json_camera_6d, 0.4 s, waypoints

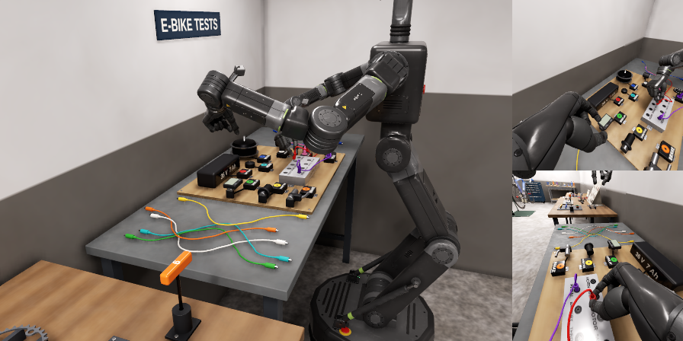R 148 -72 1578, 35 93 -10, -78 23 -58, 2, tips 14 34 124, 16 55 125, 7 45 62, -10 43 56, -22 42 51. L -74 -127 1219, 47 64 62, 62 26 -74, 10, tips 15 -29 125, 15 -64 126, 6 -44 74, -10 -40 66, -21 -39 60. Base. Camera 1421, -2 -94 -35
{"right": {"position": [0.148, -0.072, 1.578], "rotation": [0.513, -0.280, -0.812, -0.783, 0.235, -0.576], "gripper": 0.002, "thumb": [0.014, 0.034, 0.124], "index": [0.016, 0.055, 0.125], "middle": [0.007, 0.045, 0.062], "ring": [-0.010, 0.043, 0.056], "little": [-0.022, 0.042, 0.051]}, "left": {"position": [-0.074, -0.127, 1.219], "rotation": [0.627, -0.728, 0.277, 0.624, 0.257, -0.738], "gripper": 0.010, "thumb": [0.015, -0.029, 0.125], "index": [0.015, -0.064, 0.126], "middle": [0.006, -0.044, 0.074], "ring": [-0.010, -0.040, 0.066], "little": [-0.021, -0.039, 0.060]}, "base": [0.000, 0.000, 0.000]}

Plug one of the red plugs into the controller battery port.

{"right": {"position": [0.149, -0.073, 1.577], "rotation": [0.513, -0.280, -0.812, -0.783, 0.235, -0.576], "gripper": 0.000, "thumb": [0.017, 0.049, 0.120], "index": [0.018, 0.042, 0.120], "middle": [0.007, 0.045, 0.062], "ring": [-0.011, 0.043, 0.055], "little": [-0.022, 0.041, 0.051]}, "left": {"position": [-0.074, -0.127, 1.219], "rotation": [0.628, -0.727, 0.277, 0.624, 0.258, -0.737], "gripper": 0.010, "thumb": [0.015, -0.029, 0.125], "index": [0.015, -0.064, 0.126], "middle": [0.006, -0.044, 0.074], "ring": [-0.010, -0.040, 0.065], "little": [-0.021, -0.039, 0.059]}, "base": [0.000, 0.000, 0.000]}
